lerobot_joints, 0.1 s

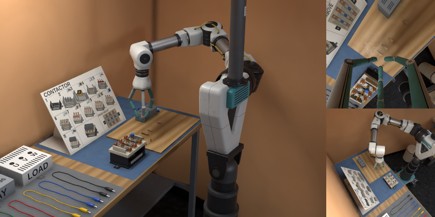R joints 108 41 -109 101 -81 79 43, 501 -122 941, 0 1 -100, -97 -25 0, 26, tips 0 -19 199, 17 10 199, -17 10 200. Torso joints 335. Base. Camera -693 1412 1886, 52 -74 -42, -81 -58 2
{"j1.pos": 107.8, "j2.pos": 41.3, "j3.pos": -108.6, "j4.pos": 101.2, "j5.pos": -80.7, "j6.pos": 79.3, "j7.pos": 42.6, "grip.pos": 15, "thumb_x.pos": 0.0, "thumb_y.pos": -19.2, "thumb_z.pos": 199.2, "index_x.pos": 16.9, "index_y.pos": 9.6, "index_z.pos": 199.0, "middle_x.pos": -17.2, "middle_y.pos": 9.7, "middle_z.pos": 199.7, "t1.pos": 335.2, "forward.pos": 0.0, "left.pos": 0.0, "turn_left.pos": 0.0}

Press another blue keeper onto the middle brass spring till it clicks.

{"j1.pos": 106.6, "j2.pos": 48.3, "j3.pos": -109.5, "j4.pos": 96.9, "j5.pos": -82.4, "j6.pos": 79.9, "j7.pos": 30.9, "grip.pos": 15, "thumb_x.pos": 0.0, "thumb_y.pos": -18.8, "thumb_z.pos": 199.2, "index_x.pos": 17.0, "index_y.pos": 9.7, "index_z.pos": 198.9, "middle_x.pos": -17.2, "middle_y.pos": 9.6, "middle_z.pos": 199.7, "t1.pos": 335.7, "forward.pos": 0.0, "left.pos": 0.2, "turn_left.pos": 0.0}
